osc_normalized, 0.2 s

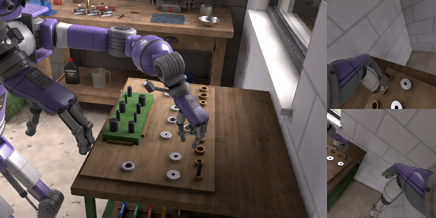R 457 -337 325, 0 0 -100, 100 0 0, 96, tips 15 -12 123, 21 106 124, 4 106 125, -13 107 122. L 666 -13 125, -2 0 -100, -88 47 1, 12, tips 15 -28 124, 15 -67 126, 6 -44 74, -10 -40 66. Base. Camera 742 -783 690, -17 84 -51, 97 22 4

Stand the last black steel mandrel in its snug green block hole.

[0.000, 0.000, 0.000, 0.000, 0.000, 0.000, -1.00, 0.000, 0.000, 0.000, 0.000, 0.000, 0.000, 0.000, 0.000, 0.000, 0.000, 0.000, 0.000, 0.159, -0.099, -0.093, 0.002, -0.002, 0.059, 0.75, 0.000, 0.000, 0.000, 0.000, 0.000, 0.000, 0.000, 0.000, 0.000, 0.000, 0.000, 0.000, 0.000, 0.000, 0.000]
